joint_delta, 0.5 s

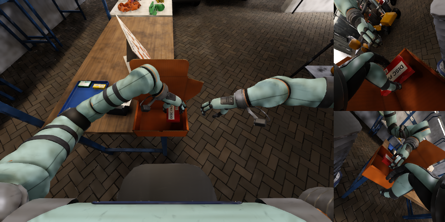R joints 97 91 -106 134 -71 25 136, 367 -176 936, 3 13 -99, 25 96 14, 29, tips 13 18 104, 18 60 105, 4 60 105. L joints 58 29 -44 112 98 -94 15, 394 -30 915, 0 0 -100, 0 100 0, 51, tips 12 -6 104, 17 -69 105, 4 -70 105. Torso joints 227. Base. Head 0 50. Camera 142 -1 1336, 52 0 -86, 0 -100 0

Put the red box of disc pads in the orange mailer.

R501501500501500501500501t499500500i500501500m500500500 L425477488466426536419485t502486499i500509499m500505499 B500500500
